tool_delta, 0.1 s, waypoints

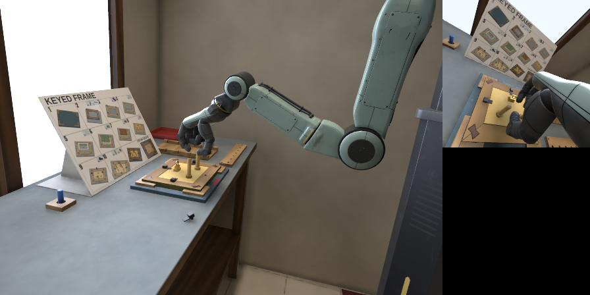R -65 280 876, -4 100 4, -81 -6 59, 13, tips 22 34 129, 23 79 131, 8 52 89, -13 48 80. Base. Camera 374, 2 28 96, 100 -7 0

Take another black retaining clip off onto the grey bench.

R459540502499501487501t500499500i500500500m500500500r500500499 B500500500
